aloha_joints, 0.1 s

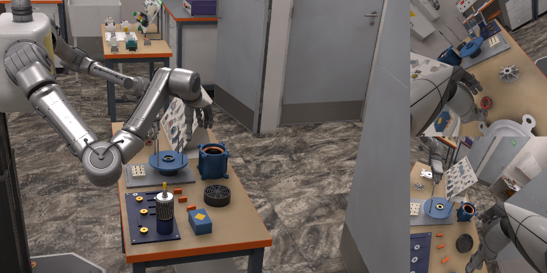R joints 31 48 -14 121 70 -87 -2, 590 -249 307, 0 0 -100, 62 79 0, 104, tips 9 -10 133, 25 112 135, 7 113 135, -11 113 131. L joints 14 58 -39 112 74 -50 -36, 491 287 45, 0 -1 -100, -34 94 0, 43, tips 14 -21 134, 25 -81 136, 7 -80 135, -11 -44 71. Torso joints 850. Base. Camera 289 -1644 963, 21 88 -43, 98 -22 4
[0.241, 1.019, -0.674, 1.953, 1.297, -0.881, -0.630, 0.42, 0.014, -0.021, 0.134, 0.025, -0.081, 0.136, 0.007, -0.080, 0.135, -0.011, -0.044, 0.071, 0.541, 0.839, -0.241, 2.119, 1.213, -1.518, -0.027, 1.00, 0.009, -0.010, 0.133, 0.025, 0.112, 0.135, 0.007, 0.113, 0.135, -0.011, 0.113, 0.131, 0.850, 0.000, 0.000, 0.000]

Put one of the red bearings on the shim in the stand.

[0.240, 1.017, -0.676, 1.950, 1.290, -0.876, -0.631, 0.42, 0.014, -0.021, 0.134, 0.025, -0.080, 0.136, 0.007, -0.081, 0.135, -0.011, -0.044, 0.071, 0.541, 0.839, -0.241, 2.119, 1.213, -1.518, -0.027, 1.00, 0.009, -0.010, 0.133, 0.025, 0.112, 0.135, 0.007, 0.113, 0.135, -0.011, 0.113, 0.131, 0.850, 0.000, 0.000, 0.000]
